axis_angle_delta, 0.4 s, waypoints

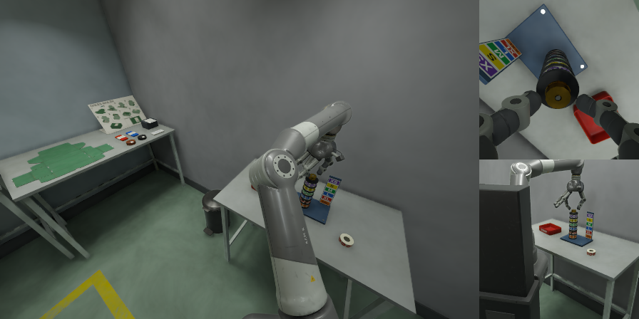R 653 -164 1042, -1 3 -100, -32 95 3, 40, tips 0 -33 176, 30 123 159, 0 30 178, -30 123 159. Base. Camera 28 161 1544, 82 4 -57, 4 -100 0

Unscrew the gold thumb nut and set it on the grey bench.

position: 0.0 0.0 -1.4; rotation: -0.50 0.34 0.79 0.1; gripper: 1.3; thumb: 0.0 0.7 -0.1; index: 0.0 0.3 -0.2; middle: 0.0 -0.9 -0.2; ring: 0.0 0.3 -0.2
base: 0.0 0.0 0.0
